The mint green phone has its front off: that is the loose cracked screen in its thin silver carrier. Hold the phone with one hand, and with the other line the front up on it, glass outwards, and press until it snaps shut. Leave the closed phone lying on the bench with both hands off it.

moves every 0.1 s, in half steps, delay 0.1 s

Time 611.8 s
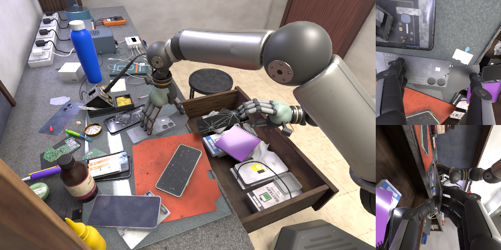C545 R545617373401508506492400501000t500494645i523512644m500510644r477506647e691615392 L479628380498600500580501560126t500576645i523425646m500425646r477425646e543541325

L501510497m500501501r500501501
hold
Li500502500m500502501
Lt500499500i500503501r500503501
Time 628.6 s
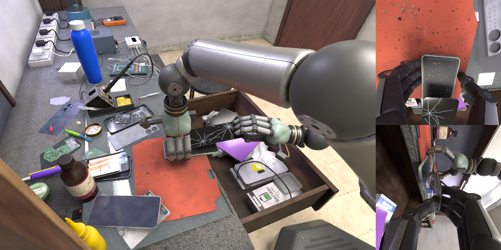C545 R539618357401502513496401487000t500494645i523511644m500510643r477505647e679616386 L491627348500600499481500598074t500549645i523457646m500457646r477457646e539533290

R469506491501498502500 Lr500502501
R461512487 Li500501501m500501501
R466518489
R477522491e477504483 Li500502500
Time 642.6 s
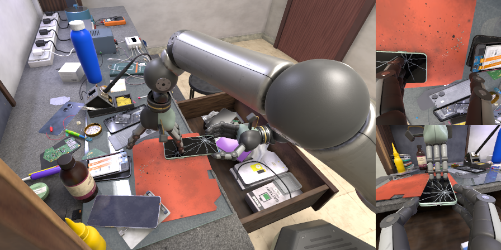C545 R521630353402509482482500598073t500453645i523537647m500543647r477537647e668629373 L476623346486599497402486483126t500575645i523424646m500424646r477424646e534539291

Lr500502501
L504504499i500504502
L504504500m500503502r500503501
L507504502
L509504501i500504501m500503501
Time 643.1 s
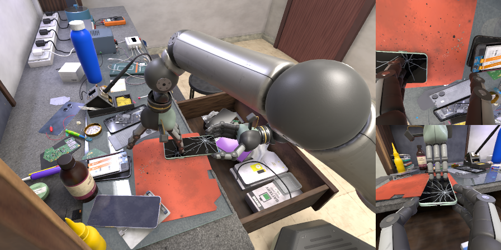C545 R521630353402509482482500598073t500453645i523537647m500543647r477537647e668629373 L476623346486599497402486483126t500575645i523425646m500425646r477425646e534539290

hold
R501498497
Li500501500
Li500500501m500499500
Li500499501
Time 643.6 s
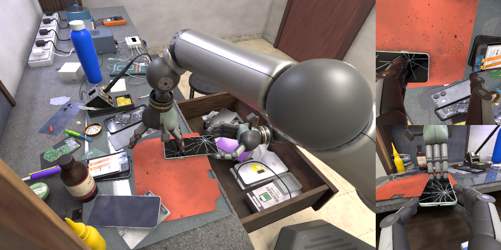C545 R521630353402509482482500598073t500453645i523537647m500543647r477537647e668629373 L477623346486599497402486483126t500575645i523428647m500428647r477427647e534539290

L506504500i500499500r500499499
L511504500m500498499
L515506501r500498499
L517506500i500496498r500499500
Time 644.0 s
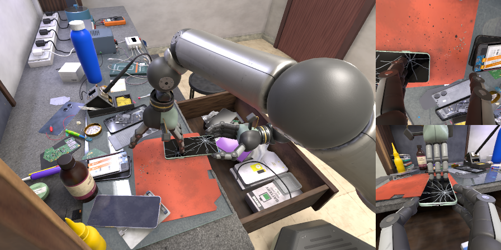C545 R521630353402509482482500598073t500453645i523537647m500543647r477537647e668629373 L478623347486599497402486484126t500575645i523430648m500427647r477427647e535538290

L520506501i500494498
L520506501i500493497
R502498499 L517506500
L513504499i500494498
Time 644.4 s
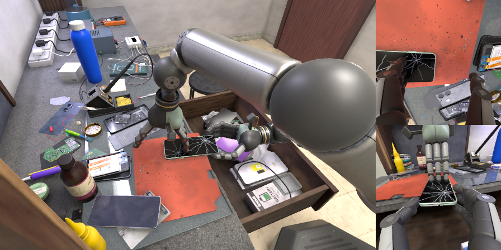C545 R521630353402509482482500598073t500453645i523537647m500543647r477537647e668629373 L481623347486599497402486484126t500575645i523428647m500426646r477426647e535538289

L508504499
Li500500501r500498499
Li500503501r500497499
hold
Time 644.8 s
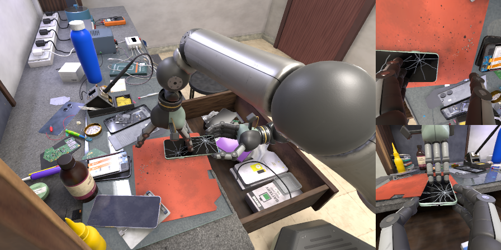C545 R521630353402509482482500598073t500453645i523537647m500543647r477537647e668629373 L482623347486599498402486483126t500575645i523423646m500426646r477428647e535538288

L503506497i500503501r500496499
L503512497i500502501
L503522497i500502501r500496499
L501530497i500503501
L501536497r500496498
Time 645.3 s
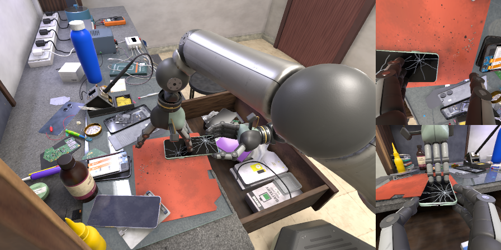C545 R521630353402509482482500598073t500453645i523537647m500543647r477537647e668629373 L482623347487599499402487483126t500575645i523424646m500426646r477427647e535539287

L503540497i500504501m500500501r500496498
R499498498 L503542497r500496498
L503542497i500505502
L503538497i500505502
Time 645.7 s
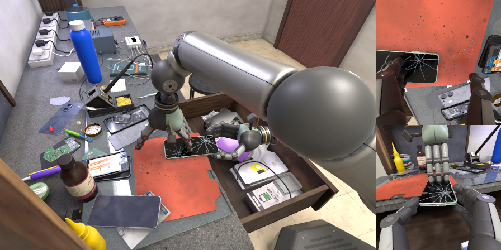C545 R521630353402509482482500598073t500453645i523537647m500543647r477537647e668629373 L482624347491600500402491483126t500575645i523424645m500425647r477425646e533540288

L505528496
L505518496i500505503r500502501
L502508495i500505502
L499500496i500505502
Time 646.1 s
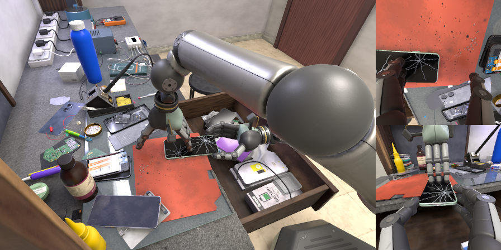C545 R521630353402509482482500598073t500453645i523537647m500543647r477537647e668630373 L482624348491600499402491484126t500575645i523426647m500427647r477424646e534540289

L496500495
R502498499 L494500496
L490500495m500501500r500502501
L487502494m500502500
